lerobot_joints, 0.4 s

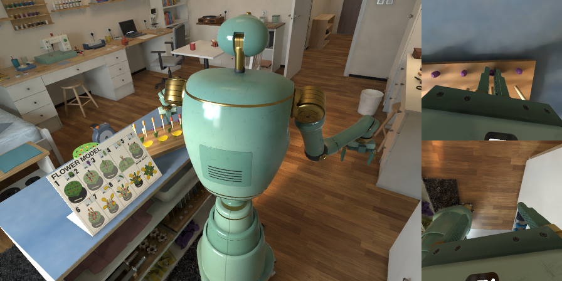R joints 25 11 48 85 39 -133 -2, 350 -558 43, 0 -1 -100, 0 -100 1, 110. L joints 62 7 83 51 -29 -83 -2, 494 540 48, 14 10 -98, 57 -82 0, 11. Torso joints 379. Base. Camera -783 -187 876, 78 27 -57, 29 -95 -5
{"right_j1.pos": 25.5, "right_j2.pos": 10.7, "right_j3.pos": 48.0, "right_j4.pos": 85.1, "right_j5.pos": 39.4, "right_j6.pos": -133.5, "right_j7.pos": -1.6, "right_grip.pos": 100, "left_j1.pos": 62.0, "left_j2.pos": 7.1, "left_j3.pos": 82.9, "left_j4.pos": 50.7, "left_j5.pos": -29.2, "left_j6.pos": -82.6, "left_j7.pos": -1.9, "left_grip.pos": 10, "t1.pos": 378.7, "forward.pos": 0.0, "left.pos": 0.0, "turn_left.pos": 0.0}

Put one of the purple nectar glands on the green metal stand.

{"right_j1.pos": 25.5, "right_j2.pos": 10.6, "right_j3.pos": 48.0, "right_j4.pos": 85.2, "right_j5.pos": 39.4, "right_j6.pos": -133.5, "right_j7.pos": -1.6, "right_grip.pos": 100, "left_j1.pos": 70.4, "left_j2.pos": 2.4, "left_j3.pos": 83.0, "left_j4.pos": 66.8, "left_j5.pos": -29.8, "left_j6.pos": -95.8, "left_j7.pos": -5.0, "left_grip.pos": 0, "t1.pos": 378.8, "forward.pos": 0.0, "left.pos": 0.0, "turn_left.pos": 0.0}
